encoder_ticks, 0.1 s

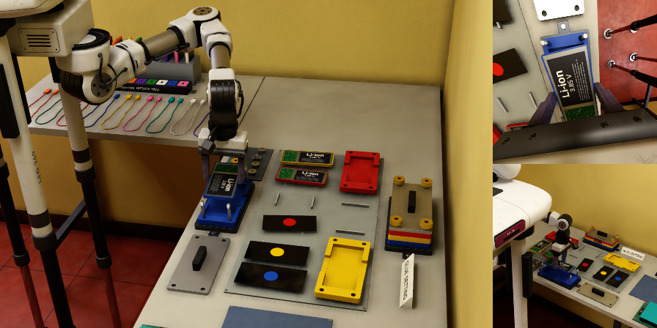R joints -54 97 92 133 84 86 13, 570 -71 86, -5 3 -100, -100 3 5, 72. Torso joints 629. Base. Camera 827 -1415 929, -13 85 -51, 99 12 -4
1436,3151,3100,3566,3005,3021,2192,72,629,0,0,2048

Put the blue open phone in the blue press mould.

1446,3129,3145,3562,3046,3005,2235,62,630,0,0,2048
